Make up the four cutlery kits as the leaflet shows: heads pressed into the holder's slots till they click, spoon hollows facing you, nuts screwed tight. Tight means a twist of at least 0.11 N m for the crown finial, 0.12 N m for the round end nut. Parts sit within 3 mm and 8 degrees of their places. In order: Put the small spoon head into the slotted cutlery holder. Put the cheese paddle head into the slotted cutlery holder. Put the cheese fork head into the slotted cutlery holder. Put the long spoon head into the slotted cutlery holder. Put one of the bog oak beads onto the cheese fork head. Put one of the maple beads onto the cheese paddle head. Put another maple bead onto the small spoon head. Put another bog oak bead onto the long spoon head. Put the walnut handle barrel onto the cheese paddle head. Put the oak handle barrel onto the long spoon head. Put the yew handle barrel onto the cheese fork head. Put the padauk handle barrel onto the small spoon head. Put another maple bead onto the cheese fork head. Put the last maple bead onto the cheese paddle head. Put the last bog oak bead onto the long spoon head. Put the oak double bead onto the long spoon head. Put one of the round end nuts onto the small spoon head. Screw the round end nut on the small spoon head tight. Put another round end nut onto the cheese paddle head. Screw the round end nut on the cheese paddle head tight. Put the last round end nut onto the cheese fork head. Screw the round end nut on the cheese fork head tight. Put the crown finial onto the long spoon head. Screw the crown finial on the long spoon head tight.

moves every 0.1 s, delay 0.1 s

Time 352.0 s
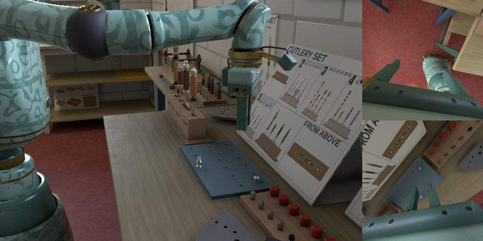C519 R531563430502600500465500406023e459511414 L434551606500600500523500403110e373486645

R500506500e501509500 L500506500e501514502
R500515500e502523500 L500514500e502531504
R500523501e502531499 L500522500500500501500e503537505
R501522500499500500500e502528498 L501522500e503533504
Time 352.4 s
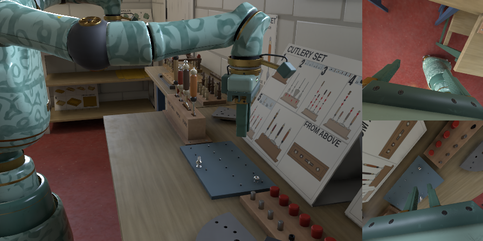C519 R531568430501600500466500406023e459516414 L434556606500600500523500403110e374493646

R500519499e503525497 L500519500e502530503
R499517500e502525496 L499518500e501530503
R499517500e502525496 L499517500e501529503
R500515500e502523496 L499516500e501529503
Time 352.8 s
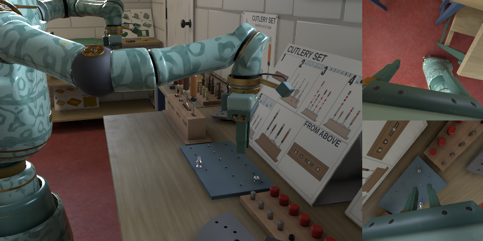C519 R531577430502600499465500406023e460529412 L434565606499600500523500403110e375507648

R499510500e502520494 L499511500500500499500e501528503
R499502500e501511496 L499503500e500518501
R499498500e500503500
hold
